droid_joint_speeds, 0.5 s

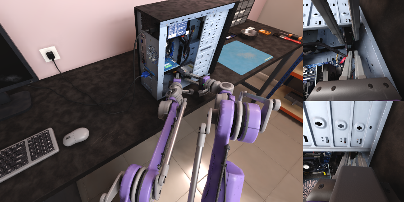R joints 55 36 121 89 62 -1, 503 -615 913, 97 13 -20, -20 -2 -98, 28. L joints -53 69 90 -63 10 146, 546 -580 904, 69 -69 -21, -15 15 -98, 6. Torso joints 198. Camera 28 -44 1474, 56 -38 -74, -56 -83 0

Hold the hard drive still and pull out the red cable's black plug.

[0.00, 0.00, 0.00, 0.00, 0.00, 0.00, 1.00, 0.02, -0.15, 0.14, 0.06, -0.02, -0.06, 1.00, 0.000]
